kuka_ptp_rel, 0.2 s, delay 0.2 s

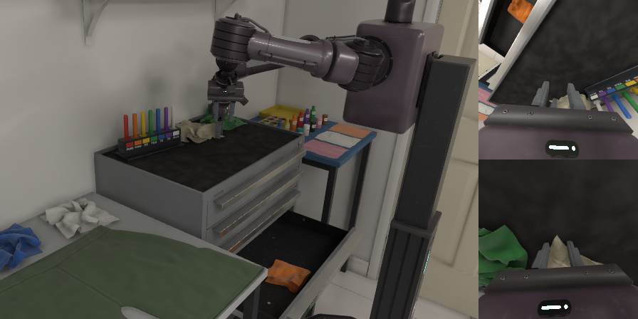R joints 84 -14 -145 19 -56 45 117, 662 -61 973, 3 1 -100, -42 91 0, 35. L joints 102 43 -100 104 -72 5 101, 515 130 1117, 16 -19 -97, 77 63 0, 37. Torso joints 866. Base. Camera -250 1258 1545, 48 -79 -39, -84 -55 7

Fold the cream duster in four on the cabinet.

R: PTP_REL {A1 -0.13, A2 -0.16, A3 -0.63, A4 -0.29, A5 0.39, A6 0.52, A7 0.34}
R: GRIP(30.7)
L: PTP_REL {A1 -0.01, A2 -0.03, A3 -0.01, A4 -0.05, A5 0.01, A6 0.01, A7 -0.02}
